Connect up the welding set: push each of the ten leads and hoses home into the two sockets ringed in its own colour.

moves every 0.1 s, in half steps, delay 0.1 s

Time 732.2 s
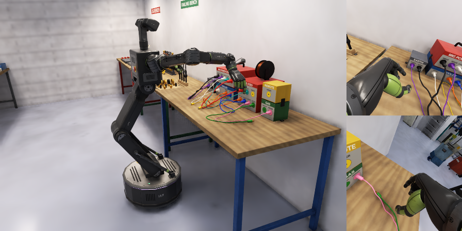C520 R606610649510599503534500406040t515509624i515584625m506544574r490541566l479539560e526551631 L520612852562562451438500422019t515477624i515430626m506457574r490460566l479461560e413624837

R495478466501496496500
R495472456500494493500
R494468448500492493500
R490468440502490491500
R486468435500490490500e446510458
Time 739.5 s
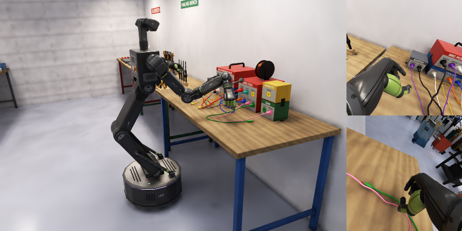C520 R595642647511599500496500400010t518530606i518564608m506544574r490541566l479539560e521625683 L520613852562562451438500422019t515477624i515430626m506457574r490460566l479461560e413624837

R506530499t500500499i500498499m499500500
R506532499t501511497i502491496m500500498r500500498l500501498
R506536499t500503501i500501501m500499500r500500501l500500501
R507538500i499504502m500500501r500500501l500500501
R507536500
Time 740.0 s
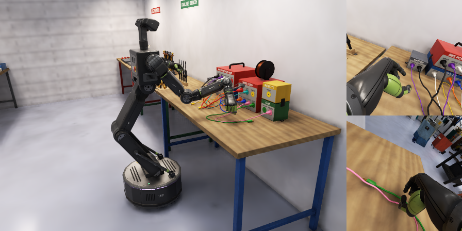C520 R597651647510599500496500400003t518533605i519559606m506543573r490540565l479539559e519626683 L520613853562562451438500422019t515477624i515430626m506457574r490460566l479461560e413624837

R504532501
R503524500t500499500
R502514501
R500504500
hold
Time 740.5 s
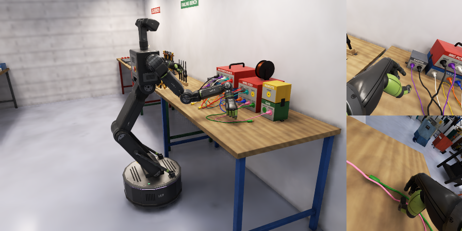C520 R598658648510599500496500400009t517530607i518564608m506544574r490540566l479539560e519626683 L520613852562562451438500422019t515477624i515430626m506457574r490460566l479461560e413624837

hold
R500500497
R504502495500498500500
R508502493500496500500
R508502493
R508502493501498498500
R508504493501496498500
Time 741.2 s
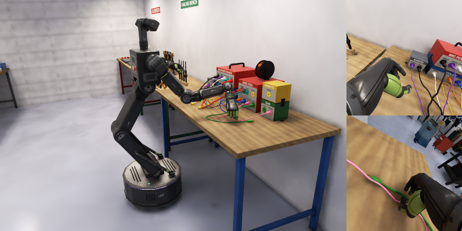C520 R600659647510599500498500400009t517530607i518564608m506544574r490540566l479539560e520626683 L520613852562562451438500422019t515477624i515430626m506457574r490460566l479461560e413624837

R508504493500496500500
R506504495
R506504495500498500500
R506504495500496500500
R506504495
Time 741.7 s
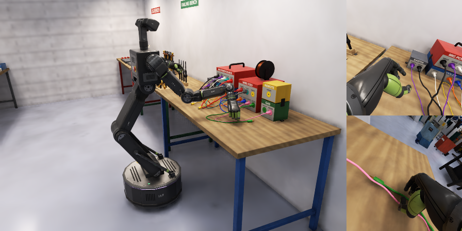C520 R602661645511599500500500400009t517530607i518564608m506544574r490540566l479539560e521625682 L520613853562562451438500422019t515477624i515430626m506457574r490460566l479461560e413624837

R506506495500498500500
R506506495
R504508495500498500500
R502508497
R502508497
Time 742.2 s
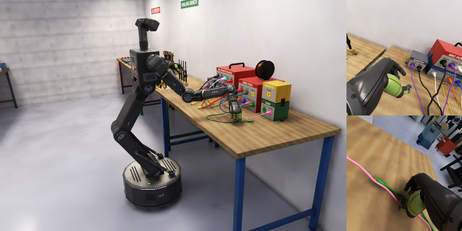C520 R604663644510599501502500400009t517530607i518564608m506544574r490540566l479539560e522624681 L520613852562562451438500422019t515477624i515430626m506457574r490460566l479461560e413624837

R501508498500498497500
R500510497
R498510499500500500500
R498510499
R498510499
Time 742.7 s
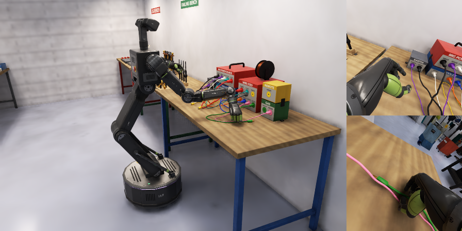C520 R605666644511599500503500400009t518530607i518564608m506544574r490540566l479539560e522624680 L520613852562562451438500422019t515477624i515430626m506457574r490460566l479461560e413624837

R498512499
R498498499
hold
hold
hold
